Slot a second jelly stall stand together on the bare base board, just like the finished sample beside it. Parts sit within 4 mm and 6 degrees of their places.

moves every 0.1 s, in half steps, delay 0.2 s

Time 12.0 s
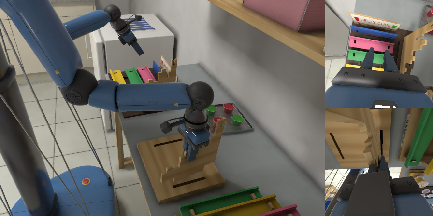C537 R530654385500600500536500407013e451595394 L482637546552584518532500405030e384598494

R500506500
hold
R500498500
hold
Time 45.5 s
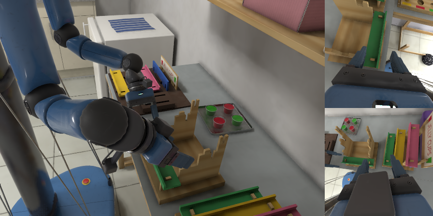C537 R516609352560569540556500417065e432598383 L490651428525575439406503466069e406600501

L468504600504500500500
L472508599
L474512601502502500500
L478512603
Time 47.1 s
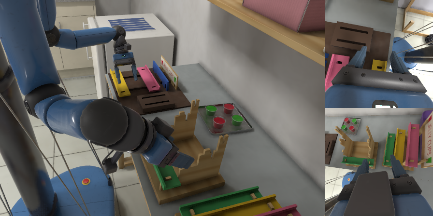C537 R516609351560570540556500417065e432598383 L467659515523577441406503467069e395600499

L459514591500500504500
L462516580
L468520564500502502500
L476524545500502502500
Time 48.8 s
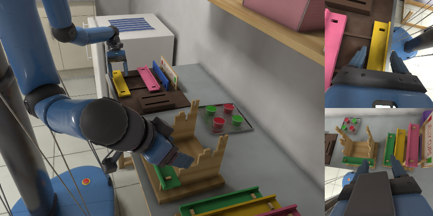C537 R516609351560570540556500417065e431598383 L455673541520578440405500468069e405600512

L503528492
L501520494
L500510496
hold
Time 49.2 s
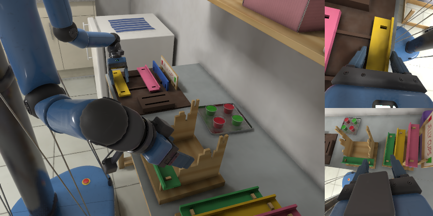C537 R516609352560570540556500417065e432598383 L456680539520578440405500468069e406600513

hold
L500498500500500500480
hold
L500500500
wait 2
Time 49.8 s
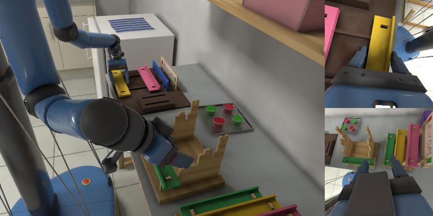C537 R516609352560570540556500417065e431598383 L456681538520578440405500468069e406600513

hold
hold
hold
hold
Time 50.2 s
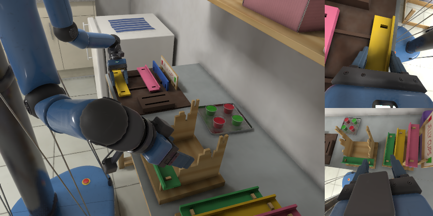C537 R516609352560570540556500417065e431598383 L456681538520578440405500468059e406600513

hold
L502486498
L503470492
L508458475
L516454456498500500500
L523460433496500500500
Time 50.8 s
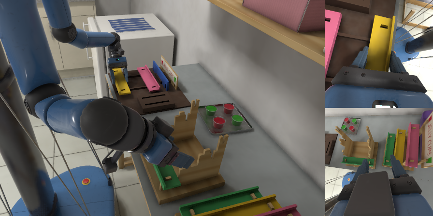C537 R516609352560570540556500417065e432598383 L457675536520578441405500468059e404600509

L528470419
L531478410496498500500
L535482406
L537482406
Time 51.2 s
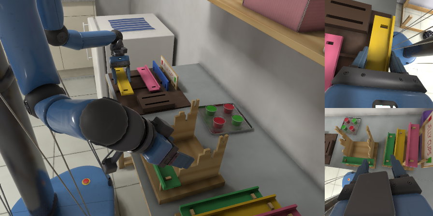C537 R516609351560570540556500417065e431598383 L463668519519577439405498467059e397600501

L537480408496500498500
L537476408
L537472408
L537472408498498500500
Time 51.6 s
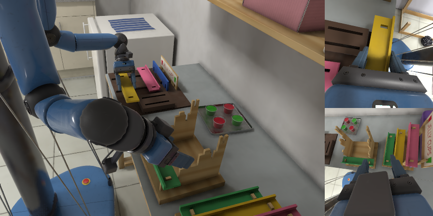C537 R516609352560570540556500417065e431598383 L472663495519576438405498468059e391600499

L539470410
L541470411
L541470411
L541472409
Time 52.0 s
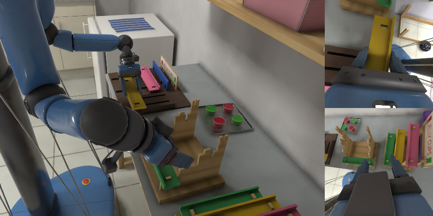C537 R516609352560570540556500417065e431598383 L479658478520576438406497467059e390600502

L543474409
L543474409
L543474411
L545478411
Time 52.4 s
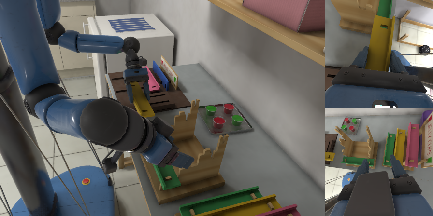C537 R516609352560570540556500417065e432598383 L488652457520576438406497467059e398600504

L547480411
L549482411
L551486410502498498500
L555490412
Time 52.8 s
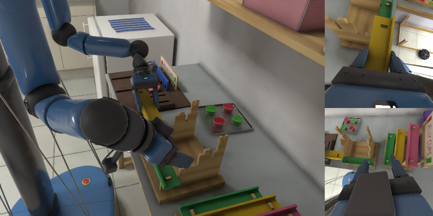C537 R516609352560570540556500417065e431598383 L498648438520576438406497467059e411600500

L556494416502500500500
L558498418502500500500
L558502420502500498500
L555506428
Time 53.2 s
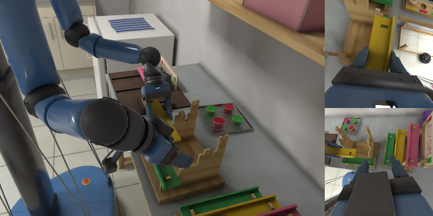C537 R516609351560570540556500417065e431598383 L510647418520577439406498466059e428595490

L550512437502498498500
L537518452
L525520467502500500500
L514516484502500500500
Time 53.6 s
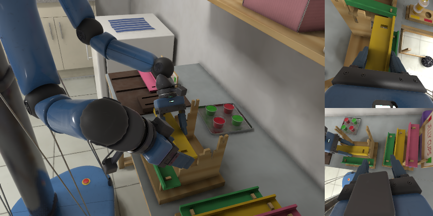C537 R516609351560570540556500417065e431598383 L521650404521577440406499466059e441587479

L506512497
hold
L500502502
hold
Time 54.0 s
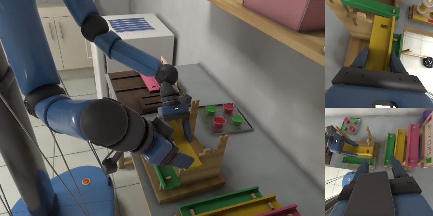C537 R516609351560570540556500417065e431598383 L523653402521578441406499466059e445584477

hold
hold
L500498500
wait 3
L498502500500500498500
L498506500
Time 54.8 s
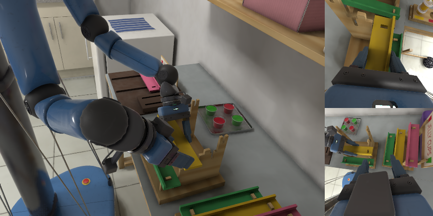C537 R516609351560570540556500417065e432598383 L523653402521578441406499466059e445584477

L498508500502500498500
L498508500
L498508500500500498500
L500510500
